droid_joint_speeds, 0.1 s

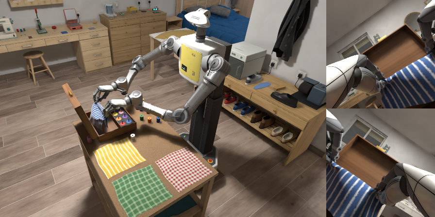R joints 27 50 -50 97 -37 -39 101, 734 -262 178, 70 8 -71, 71 1 70, 0, tips 18 46 133, 26 57 136, 7 56 135, -11 52 131. L joints 39 4 -55 76 -44 -61 85, 732 -90 177, 69 -6 -72, -72 -1 -69, 0, tips 19 -52 132, 25 -63 138, 6 -59 133, -11 -54 131. Torso joints 778. Base. Camera 1045 1047 1054, -45 -67 -59, -84 54 2

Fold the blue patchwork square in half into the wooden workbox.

[0.00, 0.00, 0.00, 0.00, 0.00, 0.00, 0.00, 1.00, 0.000, 0.000, 0.000, 0.000, 0.000, 0.000, 0.000, 0.000, 0.000, 0.000, 0.000, 0.000, 0.01, -0.02, 0.00, -0.01, 0.00, -0.01, 0.00, 1.00, -0.001, -0.010, -0.004, -0.002, 0.013, -0.005, 0.000, 0.000, 0.000, 0.000, 0.009, 0.000, 0.001, 0.000, 0.000, 0.00]
